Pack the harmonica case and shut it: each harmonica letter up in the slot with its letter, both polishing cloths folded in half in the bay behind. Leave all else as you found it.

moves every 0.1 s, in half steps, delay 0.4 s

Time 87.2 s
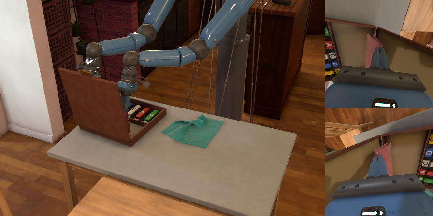C531 R407729657481593468547537580002e475676732 L451729631481593468453462420002e538676677

hold
hold
R500502500 L500502500
R499514499 L499514499
R497530497 L499530496
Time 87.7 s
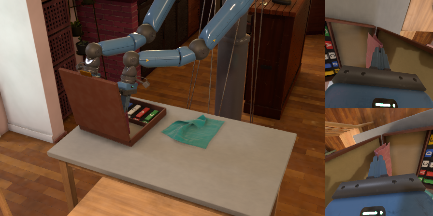C531 R406730657481593468547537580002e475676732 L451730631481593468453463420002e538676677

R501548501 L503548500
R506558508500500500500 L506558508501500499500
R516552524501500499500 L514554525
R523542539503500497500 L521542538503500500500
R524540544504500499500 L527540544504498499500
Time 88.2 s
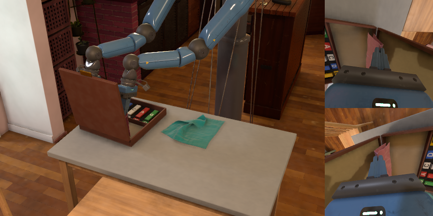C531 R406734657481593468547537580002e475676731 L451734630481593468453463420002e537676676

R526540542504500499500 L527540544506498497500
R526542539506500497500 L523540539
R523542537 L521542535504500499500
R519540532504500499500 L520542534506500497500
R517538531504500499500 L519538532504500496500
